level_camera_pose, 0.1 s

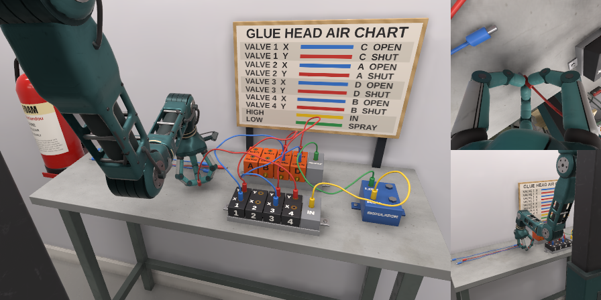R -102 516 735, 17 94 -30, 17 -33 -93, 8, tips 0 -11 134, 11 7 136, -12 7 136. Base. Camera 534, -3 48 87, 100 5 0
R475629434517594470517467407008t500500500i500500500m500500500 B500500500

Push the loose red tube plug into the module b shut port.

R475624434517594470517468407000t500499502i488496491m513496491
